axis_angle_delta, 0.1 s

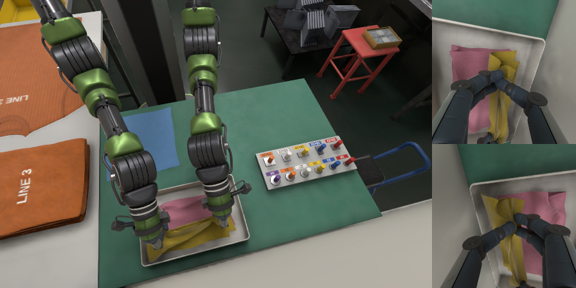R 782 -36 71, 22 0 -97, -97 3 -22, 0, tips 0 9 140, 12 23 145, -12 23 145. L 771 132 74, 22 0 -98, 97 6 22, 0, tips 0 -5 142, 12 -9 145, -12 -17 145. Base. Camera 861 95 707, -45 11 -89, 24 97 0

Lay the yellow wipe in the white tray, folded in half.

right position: -1.2 0.0 -1.0; rotation: -0.17 0.99 0.00 1.6; thumb: 0.0 0.4 -0.2; index: 0.0 -0.5 -0.1; middle: 0.0 -0.6 -0.1
left position: -1.3 0.0 -1.2; rotation: 0.14 0.99 0.00 1.6; thumb: 0.0 -0.8 -0.4; index: 0.0 0.9 -0.4; middle: 0.0 0.4 -0.1
base: 0.0 0.0 0.0
